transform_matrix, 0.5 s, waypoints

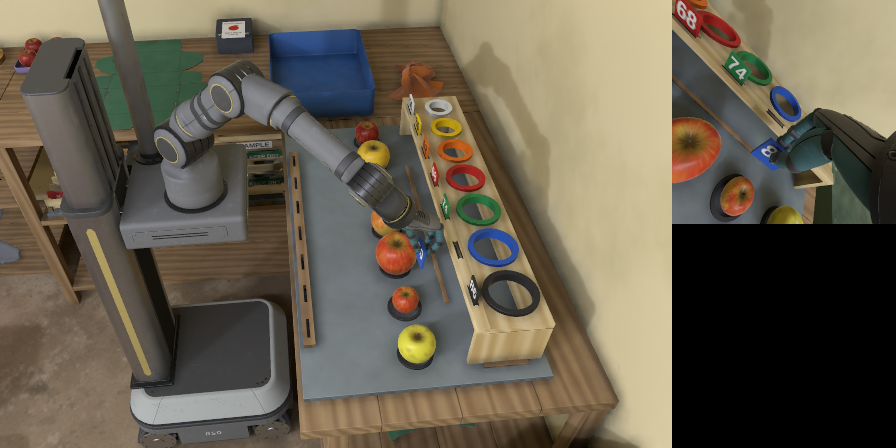R 531 -316 164, 3 0 -100, 100 0 3, 1, tips 12 32 105, 18 44 106, 3 46 105. Base. Camera 279 -1105 1028, 7 71 -70, 99 -10 0
matrix: -0.001 0.999 0.034 0.531 1.000 0.001 0.004 -0.316 0.004 0.034 -0.999 0.164; gripper: 0.001; thumb: 0.012 0.032 0.105; index: 0.018 0.044 0.106; middle: 0.003 0.046 0.105
base: 0.000 0.000 0.000

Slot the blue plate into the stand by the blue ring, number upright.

matrix: 0.004 0.998 0.061 0.614 1.000 -0.004 0.001 -0.296 0.002 0.061 -0.998 0.187; gripper: 0.000; thumb: 0.014 0.043 0.101; index: 0.017 0.035 0.103; middle: 0.004 0.043 0.104
